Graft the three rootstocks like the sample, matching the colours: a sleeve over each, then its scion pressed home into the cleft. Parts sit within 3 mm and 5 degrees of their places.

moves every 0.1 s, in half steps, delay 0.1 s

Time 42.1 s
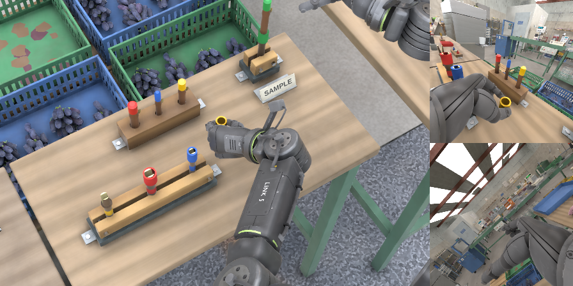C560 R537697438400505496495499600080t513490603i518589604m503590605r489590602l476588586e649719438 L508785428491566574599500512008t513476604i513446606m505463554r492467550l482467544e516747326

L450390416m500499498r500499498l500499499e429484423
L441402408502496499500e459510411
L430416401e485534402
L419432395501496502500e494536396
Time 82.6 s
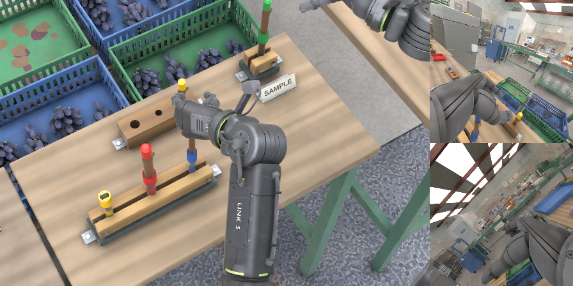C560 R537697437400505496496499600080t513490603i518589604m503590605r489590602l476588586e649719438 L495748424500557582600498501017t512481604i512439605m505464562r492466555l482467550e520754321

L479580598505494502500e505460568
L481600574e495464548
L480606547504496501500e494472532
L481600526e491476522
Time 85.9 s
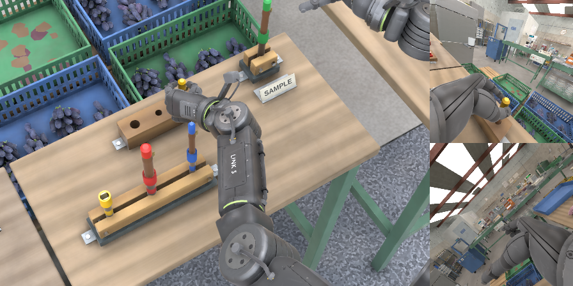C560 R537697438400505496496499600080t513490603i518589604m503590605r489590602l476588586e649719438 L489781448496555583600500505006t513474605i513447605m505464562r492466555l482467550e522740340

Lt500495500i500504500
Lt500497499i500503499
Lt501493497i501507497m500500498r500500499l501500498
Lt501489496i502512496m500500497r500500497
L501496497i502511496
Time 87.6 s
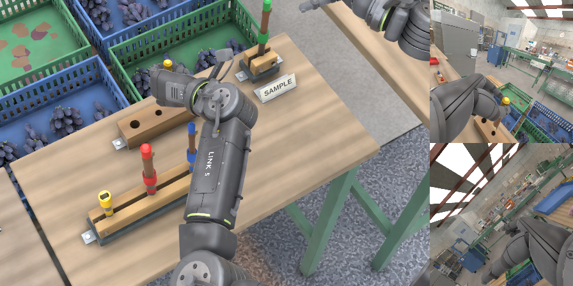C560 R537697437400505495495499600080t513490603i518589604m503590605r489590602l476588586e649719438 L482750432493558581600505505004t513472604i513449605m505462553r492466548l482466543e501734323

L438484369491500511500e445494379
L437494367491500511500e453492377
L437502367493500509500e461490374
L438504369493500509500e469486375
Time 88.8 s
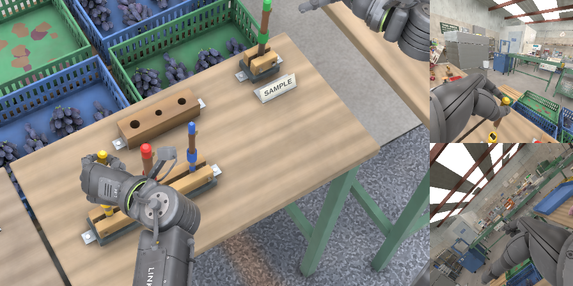C560 R537697437400505496496499600080t513490603i518589604m503590605r489590602l476588586e649719438 L458748386486564576598517504004t513472604i513449605m505462553r491465547l482465543e489728279

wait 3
Lr500499500l501501502
hold
hold
Ll501501501
hold
hold
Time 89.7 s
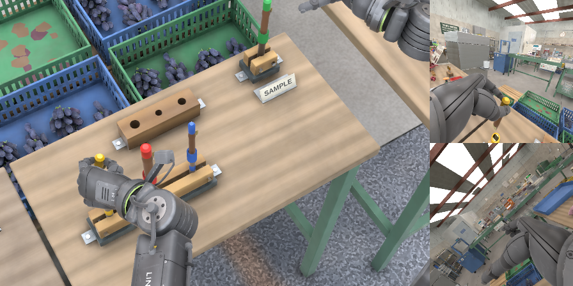C560 R537697437400505496496499600080t513490603i518589604m503590605r489590602l476588586e649719438 L458748386486564576598517504004t513472604i513449605m505462553r491464548l483467544e489727278

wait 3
L504500499
L506502498500498500500
L510502499497498499500
L510504499497496499500
L512504498
L512504498497496499500
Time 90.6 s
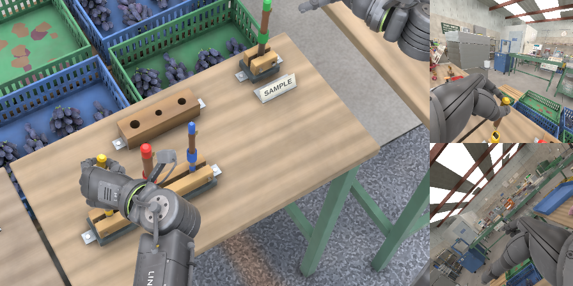C560 R537697437400505496496499600080t513490603i518589604m503590605r489590602l476588586e649719438 L459748386485565575598516505004t513472604i513449605m505462553r491464548l483467544e489728279

L512504498
L511504501
L510506503
L510506505
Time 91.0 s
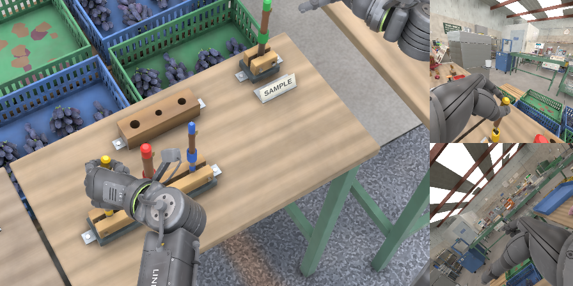C560 R537697437400505496496499600080t513490603i518589604m503590605r489590602l476588586e649719438 L460749386484565574598516507004t513472604i513449605m505462553r491464548l483467544e489729279

L510506505
L510506503
L507506502502500499500
L503508497501500497500
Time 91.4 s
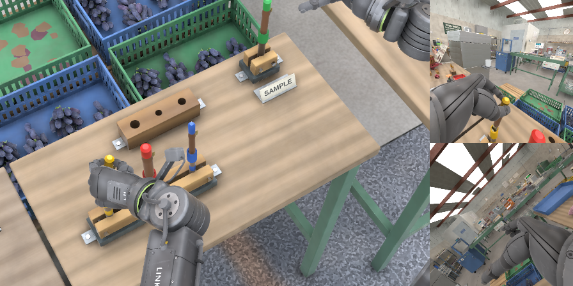C560 R537697437400505496496499600080t513490603i518589604m503590605r489590602l476588586e649719438 L462750387484565574598516507004t513472604i513449605m505462553r491464548l483467544e490730280

L498508494502500495500
L493508492504500492500
L490506491506500492500
L490506491507500491500
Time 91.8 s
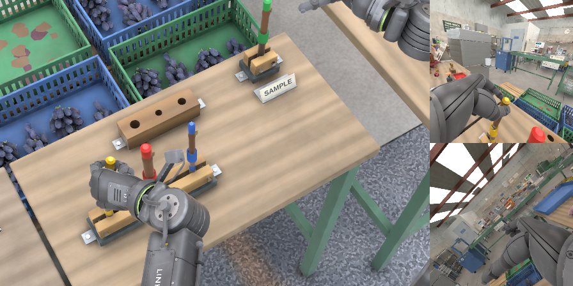C560 R537697437400505496496499600080t513490603i518589604m503590605r489590602l476588586e649719438 L461752386486565575599513507004t513472604i513449605m505462553r491464548l483467544e490730279

L490506491507500491500
L490508491507500491500
L489508491507500489500e497494492
L489508491507500489500e497492492
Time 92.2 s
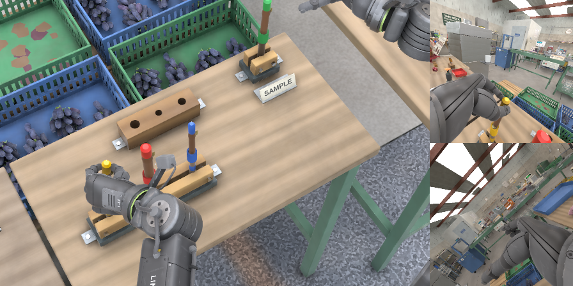C560 R537697437400505496496499600080t513490603i518589604m503590605r489590602l476588586e649719438 L460753385489563577599508507004t513472604i513449605m505462553r491464548l483467544e490730277

L490506491507500489500
L490506491505500490500
L491508493505500490500
L491508493505500490500
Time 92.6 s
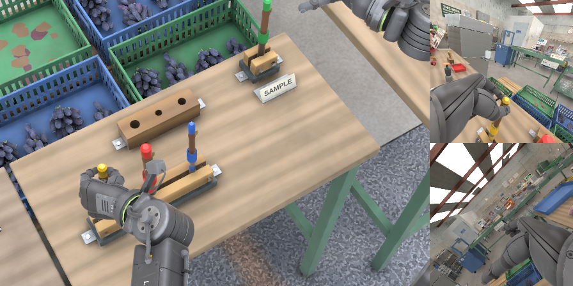C560 R537697437400505496496499600080t513490603i518589604m503590605r489590602l476588586e649719438 L458754384493561579600502507004t513472604i513449605m505462553r491464548l483467544e490729276

L493506492506500492500
L495504493
hold
hold
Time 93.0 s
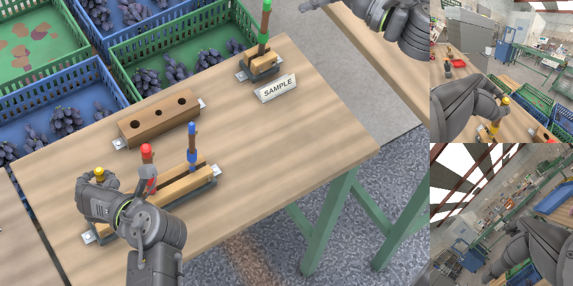C560 R537697437400505496496499600080t513490603i518589604m503590605r489590602l476588586e649719438 L457755384496559581600498507004t513472604i513449605m505462553r491464548l483467544e490729275

hold
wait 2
L502500499
L503500501
hold
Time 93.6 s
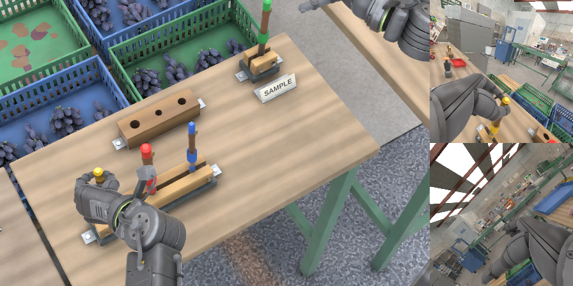C560 R537697437400505496496499600080t513490603i518589604m503590605r489590602l476588586e649719438 L457756384496559581600497507004t513472604i513449605m505462553r491464548l483467544e490729275

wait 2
Lt501492498i501508498l500501501
L501496497t500497499i500503499
L501490497t500501500i500499500l500499500
L501482497t500501500i500499500l500499500
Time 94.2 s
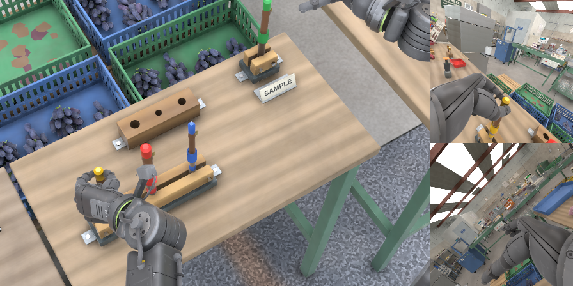C560 R537697437400505496496499600080t513490603i518589604m503590605r489590602l476588586e649719438 L457755384496559581600497507005t513472604i513448605m505462553r491464548l482468545e490729275

L502474499t500502500i500498500
L502468499t500502500i500498500
L506468500t500504500i500496500
L513470500t500505500i500497500m500500502r500500501l501500501
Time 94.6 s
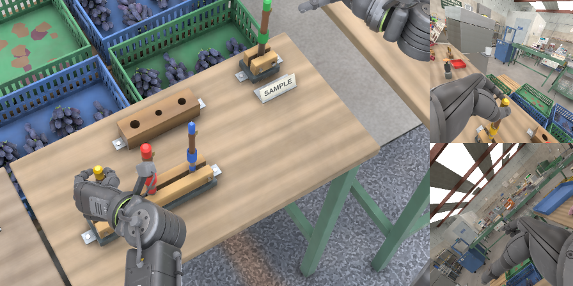C560 R537697437400505496496499600080t513490603i518589604m503590605r489590602l476588586e649719438 L457752384496559581600497507008t513475604i513445605m505462553r491464547l482467545e490728275

L519476500m500500505r500501504l500500502
L525484500r500502505l500500503
L523496498m500500505r500501503
L519506500i499499500m500499503r500500503l500500502
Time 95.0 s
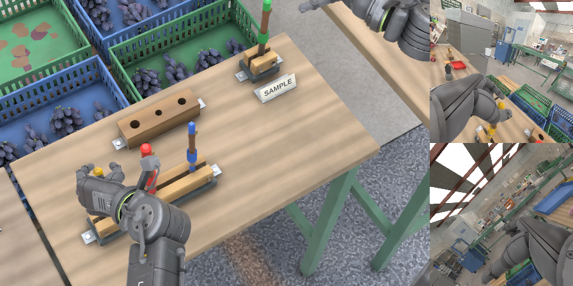C560 R537697437400505496496499600080t513490603i518589604m503590605r489590602l476588586e649719438 L460749384496559581600497507014t513479604i513443605m505463557r492465552l482467547e489727275

L511512501m500500502r500500502
L506514500m500500502l500500501
L502516499r500500501l501500501
L501518497r500500501
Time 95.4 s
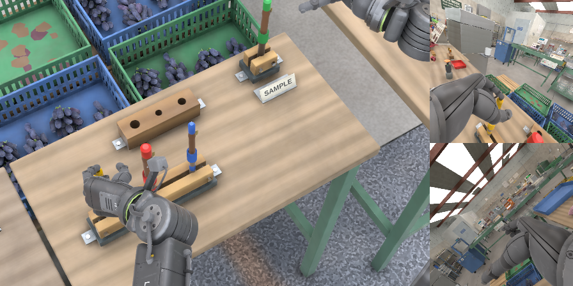C560 R537697437400505496496499600080t513490603i518589604m503590605r489590602l476588586e649719438 L461750384496559581600498507014t512479604i513442605m505463560r492465554l482467549e490729275

L501522497m500500501
L500524500i499499501l500500501
L500522500i498497501m500501501r500501501
hold
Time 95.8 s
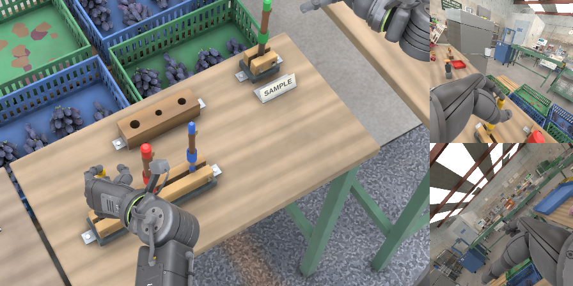C560 R538697437400505496496499600080t513490603i518589604m503590605r489590602l476588586e649719438 L461751384495558581600499507013t512479604i515445605m505463562r492465555l482467550e490729275

Li497495501
Li496495501
hold
Li495494501
L500518500t500503500i495490501
L500508500t500509500i494483501e496494501
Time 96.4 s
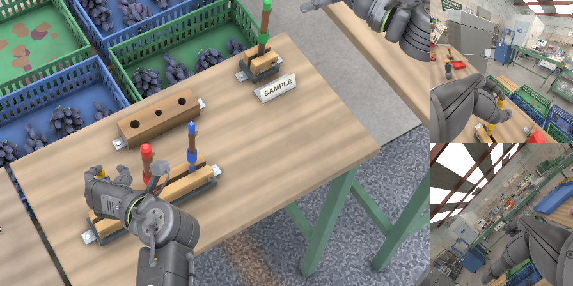C560 R538697437400505496496499600080t513490603i518589604m503590605r489590602l476588586e649719438 L461751384495558582600499507013t512480604i515444605m505464562r492466555l482467550e490730275

L501494497t500512500i493477500e494488500
L502482495i493477498e493484498
L505468490i493477497e492482490
L521452469504500499500i500496499e496476470
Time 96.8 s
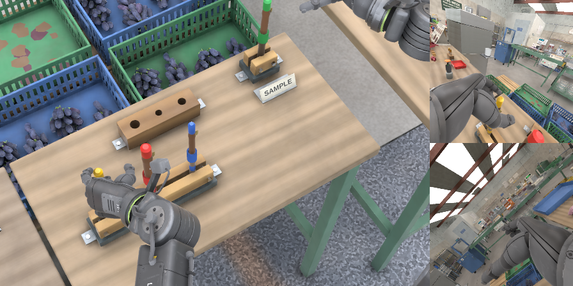C560 R537697438400505496496499600080t513490603i518589604m503590605r489590602l476588586e649719438 L461749384495559581600498507036t512491605i509420604m505464562r492466555l482467550e490728274

L543444447507500502500i502508501e501472449
L561446426510500503500i503511502
L569452417511500502500
L565462418511500502500
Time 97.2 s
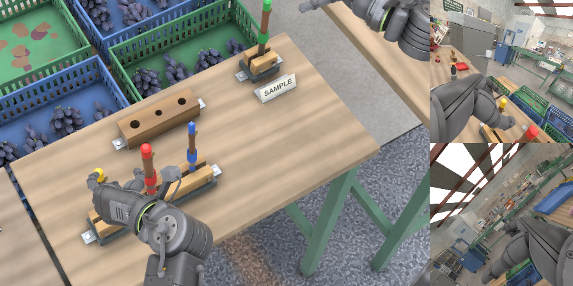C560 R537697437400505496495499600080t513490603i518589604m503590605r489590602l476588586e649719438 L469741374494555583600499508033t513492604i512428606m505464562r492466555l482467550e490723265

L558470429
L546478444
L536482458504500501500
L522488473
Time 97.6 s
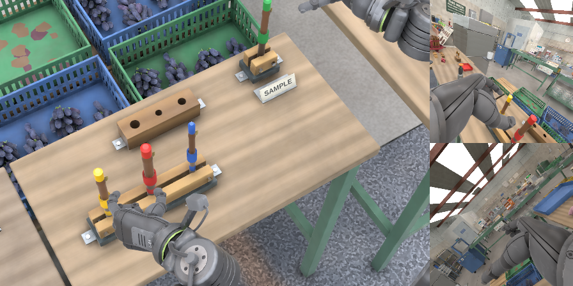C560 R537697437400505496496499600080t513490603i518589604m503590605r489590602l476588586e649719438 L476737365494552585600499508033t513492604i512429606m505464562r492466555l482467550e493719255

hold
hold
hold
hold
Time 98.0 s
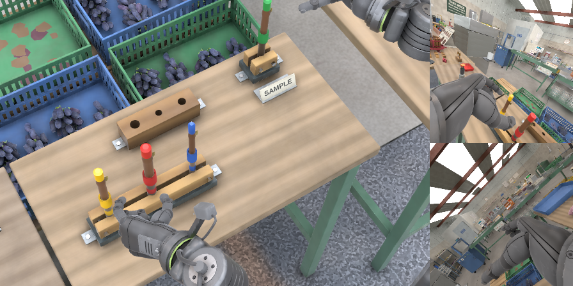C560 R537697437400505496496499600080t513490603i518589604m503590605r489590602l476588586e649719438 L478736363494551586600499508033t513492604i512429606m505464562r492466555l482467550e494718253

hold
hold
hold
hold
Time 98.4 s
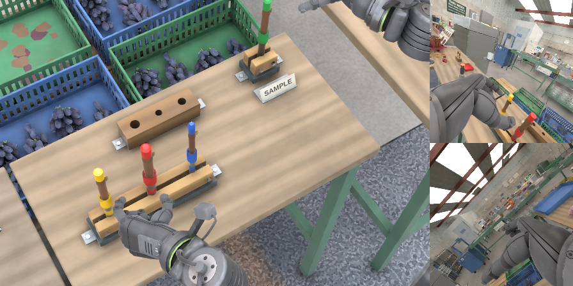C560 R537697437400505496496499600080t513490603i518589604m503590605r489590602l476588586e649719438 L478736363494551586600499508033t513492604i512429606m505464562r492466555l482467550e494718253

hold
hold
hold
hold
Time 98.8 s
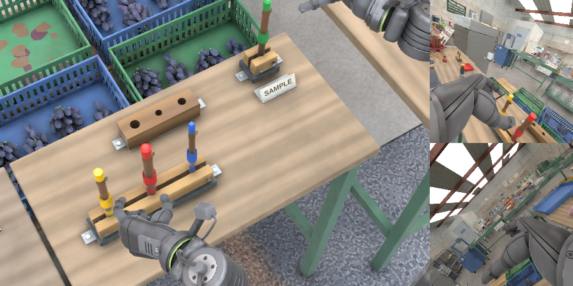C560 R537697437400505496496499600080t513490603i518589604m503590605r489590602l476588586e649719438 L478736363494551586600499508033t513492604i512429606m505464562r492466555l482467550e494718253

done
